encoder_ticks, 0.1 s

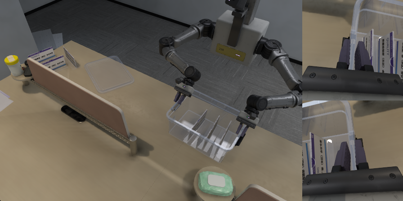R joints 89 20 -87 85 -139 74 72, 701 -54 973, 77 -2 -64, -3 -100 0, 14. L joints 79 48 -71 89 -130 61 43, 708 315 972, 76 -2 -65, -2 -100 0, 14. Torso joints 215. Base. Camera 1552 363 1940, -57 -40 -72, -58 81 1
3059,2272,1064,3013,470,2892,2868,14,2942,2599,1242,3062,572,2744,2537,14,215,0,0,2048

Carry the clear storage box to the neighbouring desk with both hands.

3059,2192,1063,2956,461,2907,2886,0,2944,2647,1241,3036,620,2702,2473,0,217,0,0,2048
